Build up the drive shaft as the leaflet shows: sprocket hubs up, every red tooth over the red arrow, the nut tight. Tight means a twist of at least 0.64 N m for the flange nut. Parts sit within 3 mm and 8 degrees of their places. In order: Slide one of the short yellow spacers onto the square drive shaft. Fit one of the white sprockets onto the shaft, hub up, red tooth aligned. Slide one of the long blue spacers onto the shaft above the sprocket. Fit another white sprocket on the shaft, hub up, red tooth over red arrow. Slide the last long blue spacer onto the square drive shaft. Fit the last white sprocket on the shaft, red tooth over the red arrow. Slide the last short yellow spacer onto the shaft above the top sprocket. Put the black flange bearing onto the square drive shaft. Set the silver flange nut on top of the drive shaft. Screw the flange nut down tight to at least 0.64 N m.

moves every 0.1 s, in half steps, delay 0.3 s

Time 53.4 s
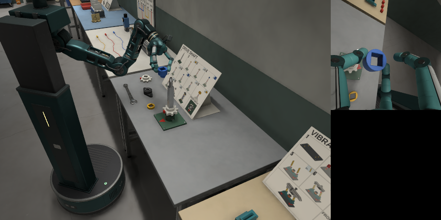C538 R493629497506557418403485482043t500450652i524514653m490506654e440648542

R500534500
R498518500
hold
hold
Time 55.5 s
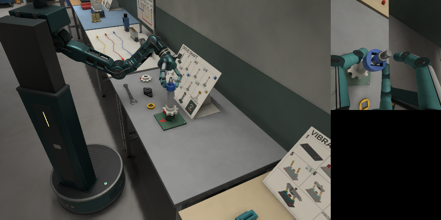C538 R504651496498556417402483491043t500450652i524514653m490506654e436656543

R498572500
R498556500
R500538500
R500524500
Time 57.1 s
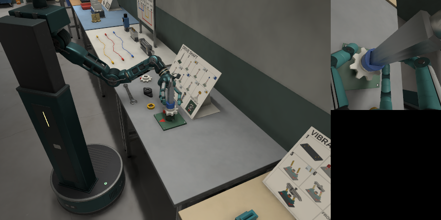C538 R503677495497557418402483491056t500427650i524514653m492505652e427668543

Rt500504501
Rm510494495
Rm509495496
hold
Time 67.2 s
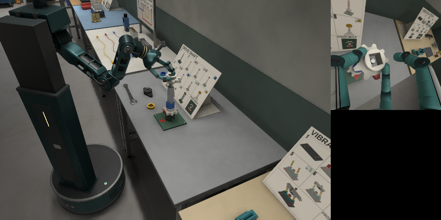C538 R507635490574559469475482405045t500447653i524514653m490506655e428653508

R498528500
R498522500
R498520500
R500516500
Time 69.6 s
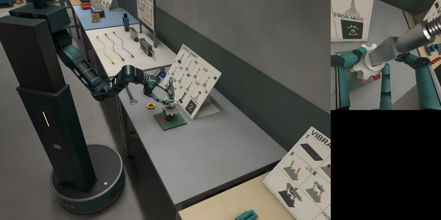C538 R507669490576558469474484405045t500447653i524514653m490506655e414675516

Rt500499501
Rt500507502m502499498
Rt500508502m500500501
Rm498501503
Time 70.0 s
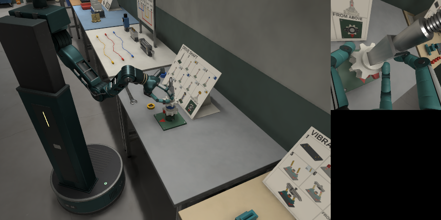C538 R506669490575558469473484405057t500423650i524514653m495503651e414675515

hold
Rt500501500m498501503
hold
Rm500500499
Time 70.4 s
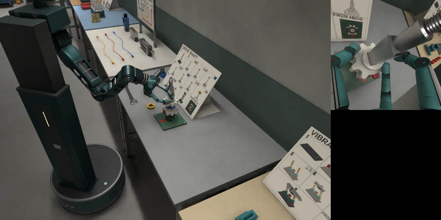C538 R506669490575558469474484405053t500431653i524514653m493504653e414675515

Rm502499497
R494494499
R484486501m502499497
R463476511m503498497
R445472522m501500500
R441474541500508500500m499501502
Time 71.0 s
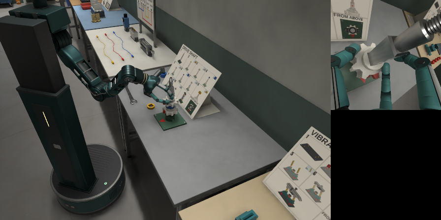C538 R506669490575558469474484405053t500432653i524514653m492505653e414675515

R450480560500514500500
R471494585500516502500t500501500
R490508601500514502500
R502516611502512500500
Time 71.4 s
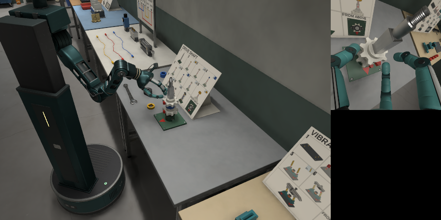C538 R498664493575558469473484405052t500432653i524514653m494504651e411678517

R502518611502510500500
R502516609502510500500
R500516608504510499500
R498518610504508499500
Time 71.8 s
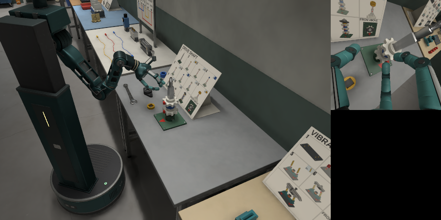C538 R493664514571558461462484409052t500433653i524514653m493504653e410683531

R498518610502506500500
R496518609502506500500
R496520609502508500500
R496520609502508500500
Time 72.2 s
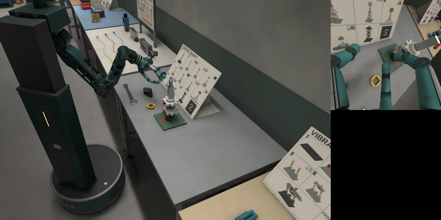C538 R493667537568559457456486411052t500433653i524514653m493504653e408685545

R496520609502506498500
R496522609504506497500
R497524606504506497500
R499526606502506498500
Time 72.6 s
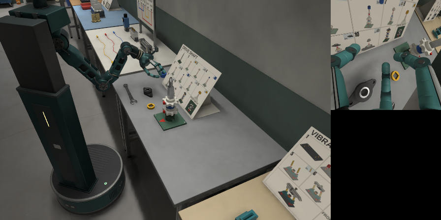C538 R492672560566560454451487414052t500433653i524514653m493504653e405686558

R503530607500508498500
R507532606501508496500
R509534604501506496500
R511532592502504498500
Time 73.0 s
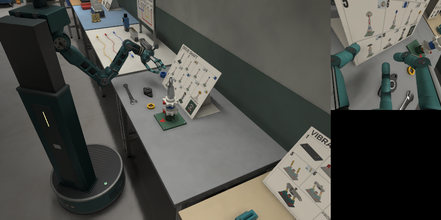C538 R491676579565559452447490416052t500433653i524514653m493504653e402684570

R510526575502504498500
R508520553
R505514536
R501506518
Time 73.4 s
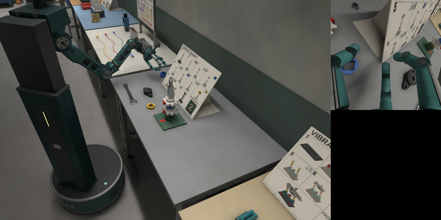C538 R492683601563558448442491419052t500433653i524514653m493504653e403679581

hold
R500500498500500500500
R500500498
hold
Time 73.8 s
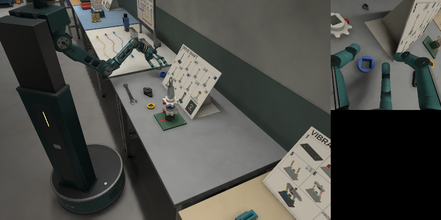C538 R494687612563557447440491420052t500433653i524514653m493504653e403676585

R500502500
R500508500
R500520500
R500536500
R500548500
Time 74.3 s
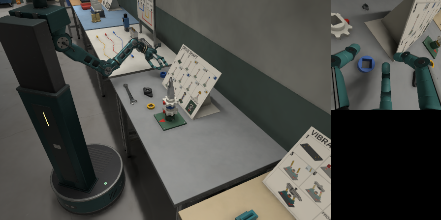C538 R494687612563557447440491420052t500433653i524514653m493504653e403676585

R500552500
R500546500
R500534500
R500522500
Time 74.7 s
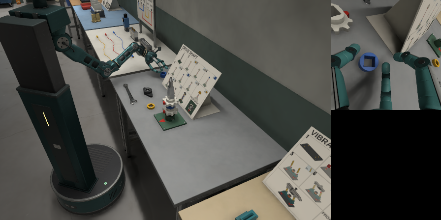C538 R494695612563557447440491420052t500433653i524514653m493504653e402677584

R498512500
hold
hold
hold
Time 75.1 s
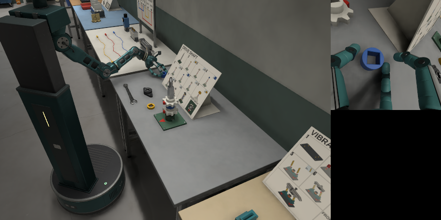C538 R494701612562557447440491420052t500433653i524514653m493504653e401679583

Rt500517500
hold
hold
Rt500507500
Rt500509499m501499499
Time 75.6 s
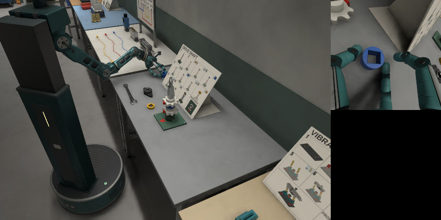C538 R494702612563557447440491420049t500437653i524514653m493504653e401679583

Rt500512498m502499498
Rt500514498m504498498
Rt500514498m506497497
Rt500514498m508495496
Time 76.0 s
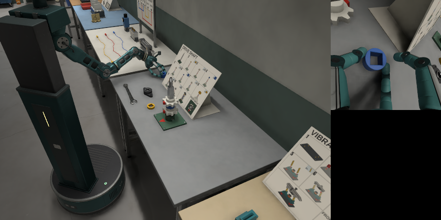C538 R494701612563557447440491420043t500448653i524514653m491505653e401679583

hold
hold
R500490500
R500476500
R502454498500502498500
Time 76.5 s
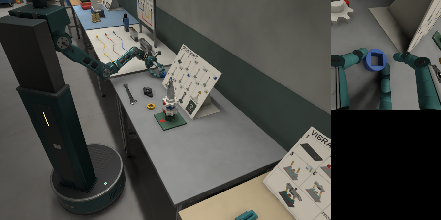C538 R494701612563557447440492420043t500450652i524514653m491505653e401679583

R501436494500504498500
R501418482500510500500
R500412465498518502500
R502414445498522502500
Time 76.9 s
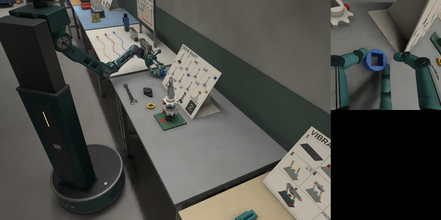C538 R494697612562557447440492420043t500450652i524514653m490506654e401678584

R503420430498524502500
R506428420498524500500
R508432413498522500500
R512438410498520502500
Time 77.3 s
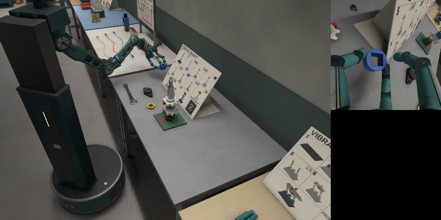C538 R494682607557557442434491426043t500450652i524514653m490506654e406674586

R514440410498520502500
R516446408498520500500
R517448405498520500500
R517450403498520502500
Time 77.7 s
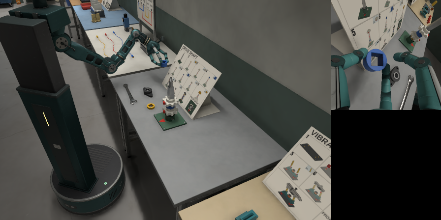C538 R495665587545558432422490439043t500450652i524514653m490506654e413670583

R517448403498518502500
R517450403498518500500
R515452404498518500500
R512454402498516500500
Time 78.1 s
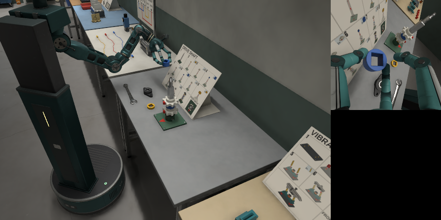C538 R498655570536557426415488449043t500450652i524514653m490506654e422665578

R512454402500516502500
R510454401500516502500
R508454401498518500500
R506456401498516500500
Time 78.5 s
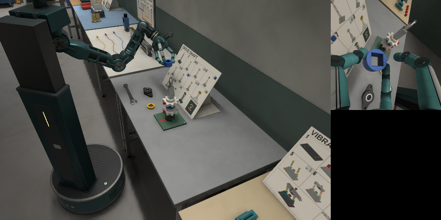C538 R501645549525557422409487461043t500450652i524514653m490506654e430658570

R506456401498516500500
R504460398498516500500
R504464398498518500500
R502476400500520502500
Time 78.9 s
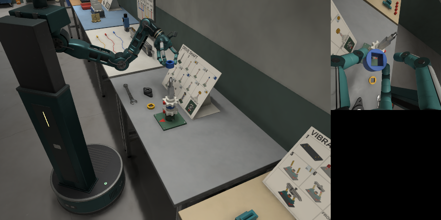C538 R503634525514557419405486474043t500450652i524514653m490506654e437651559

R502494410500520502500
R501520441500514502500
R499540474500510502500
R499542494
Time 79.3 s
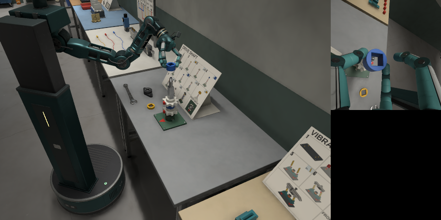C538 R503627504502556417402485487043t500450652i524514653m490506654e442642547

R500532500
R500516502
hold
hold
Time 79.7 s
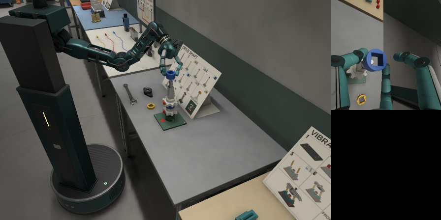C538 R503634496495557418402483495043t500450652i524514653m490506654e442644543

hold
hold
hold
hold
hold
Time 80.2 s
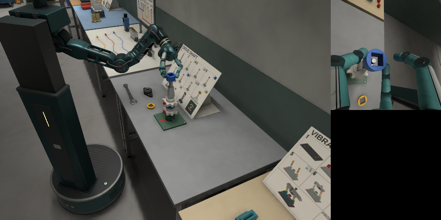C538 R503636496495557418402483495043t500450652i524514653m490506654e441645543

R500508502500502500500
R500520502502504498500
R500528502502504498500
R500530500
R500530500500502500500
R500526500
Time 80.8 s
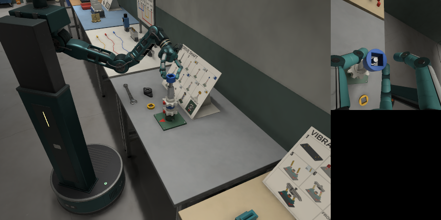C538 R503638496494557418401484496043t500450652i524514653m490506654e441646543

R500522500
R500518500
R500516500
R498518500
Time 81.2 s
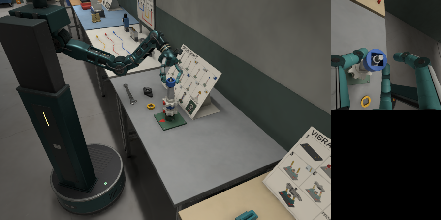C538 R504644496493557418401484497043t500450652i524514653m490506654e439650543

R498528500
R500538500
R500550500
R500556500
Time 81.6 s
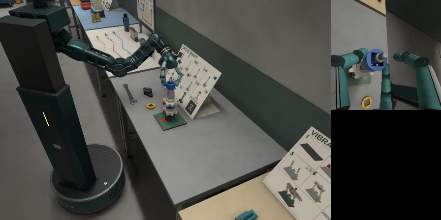C538 R503648496493557418401484497043t500450652i524514653m490506654e438652543

R500546500
R500530500
R498520500
R498514500
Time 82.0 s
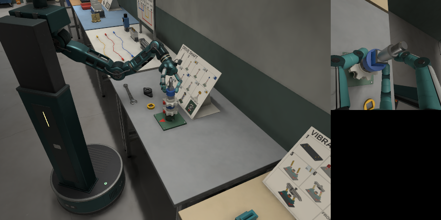C538 R504659496493557418401484497043t500450652i524514653m490506654e435658543

R500508500
hold
hold
hold
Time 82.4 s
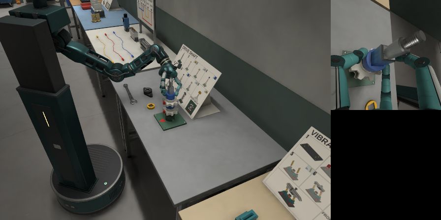C538 R504663496493557418401484497043t500450652i524514653m490506654e433660543

Rt500482499m505497497
Rt500477498m508495496
Rt500477497m510494495
Rt500488499m511494494
Rt500498501m511494494
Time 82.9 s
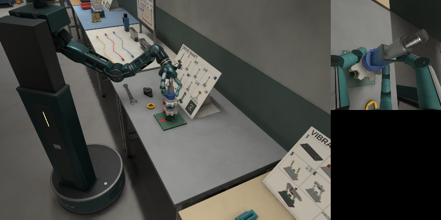C538 R503663496493557418401484497044t500448652i524514653m490506654e433661543

Rt500504502m510494494
hold
Rt500503501m509495494
hold
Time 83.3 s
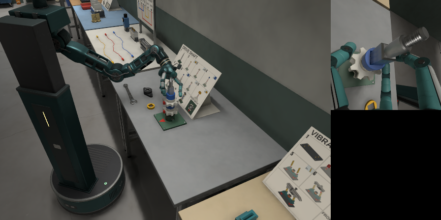C538 R503663496493557418401484498056t500426651i524514653m493504652e433661543

Rm507496495
hold
Rm506497496
R504496501m505497497
R501490506
R497482517
R499472541m504497498
